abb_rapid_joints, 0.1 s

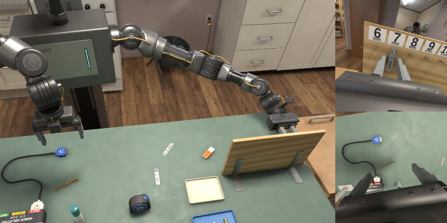R joints 142 -2 -131 108 -35 38 -161, 455 -37 205, 0 0 -100, 0 100 0, 110. L joints 30 64 -4 41 -32 37 -137, 613 771 139, 99 -11 0, -11 -99 0, 30. Torso joints 636. Base. Camera 1076 134 917, -66 20 -72, 26 96 3
T_ROB_R: MoveAbsJ [141.6,-1.8,-131.1,107.7,-34.9,38.1,-160.8], vmax, fine, tool0;
T_ROB_R: g_MoveTo 110.0;
T_ROB_L: MoveAbsJ [30.2,63.8,-4.3,40.9,-32.5,36.7,-136.7], vmax, fine, tool0;
T_ROB_L: g_MoveTo 29.8;
Set_torso [636.1];
Set_base [0.0,0.0,0.0];

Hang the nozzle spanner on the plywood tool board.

T_ROB_R: MoveAbsJ [141.7,-1.8,-131.1,107.8,-35.0,38.1,-160.7], vmax, fine, tool0;
T_ROB_L: MoveAbsJ [24.3,64.3,1.2,44.6,-32.5,35.8,-135.8], vmax, fine, tool0;
